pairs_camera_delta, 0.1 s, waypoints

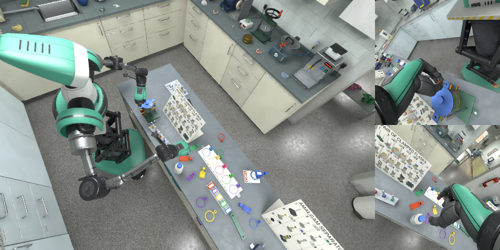R -46 141 932, -11 45 88, 79 -50 35, 36, tips 15 12 124, 15 81 125, 7 44 74, -10 40 66, -22 39 59. L -336 -156 1209, -10 45 89, 10 -88 46, 2, tips 15 -37 124, 24 -52 125, 6 -56 125, -10 -43 56, -22 -42 50. Base. Camera 1214, 10 -45 -88

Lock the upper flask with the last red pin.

R: position x=+0 y=+0 z=+1 rotation rx=-0.3 ry=-0.3 rz=-0.5 grip=+1 thumb thumb_x=+0 thumb_y=-1 thumb_z=+0 index index_x=+1 index_y=+0 index_z=+0 middle middle_x=+0 middle_y=+0 middle_z=-1 ring ring_x=+0 ring_y=+0 ring_z=+0 little little_x=+0 little_y=+0 little_z=+0 | L: position x=-2 y=+3 z=+7 grip=-2 thumb thumb_x=+1 thumb_y=-14 thumb_z=-5 index index_x=-2 index_y=+5 index_z=-2 middle middle_x=+0 middle_y=+10 middle_z=-5 ring ring_x=+0 ring_y=+1 ring_z=+0 little little_x=+1 little_y=+1 little_z=+0 | base forward=+0 left=+0 turn_left=-0.1
